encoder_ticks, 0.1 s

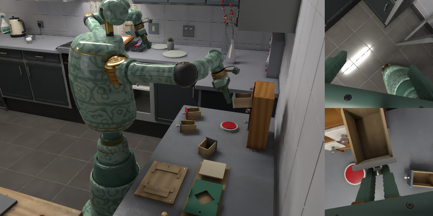R joints 107 51 -103 101 -139 100 -123, 548 -322 230, 34 -25 -91, -60 -80 0, 14. L joints 54 113 -33 129 131 -90 52, 330 438 327, 34 -1 -94, -1 -100 1, 110. Torso joints 384. Base. Camera -78 -1383 807, 24 86 -46, 96 -28 -2
3262,2629,875,3194,465,3188,648,14,2660,3331,1668,3517,3544,1022,2635,110,384,0,0,2048

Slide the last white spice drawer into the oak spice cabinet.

3256,2624,879,3166,476,3177,630,0,2659,3330,1669,3516,3544,1021,2636,110,384,0,0,2048
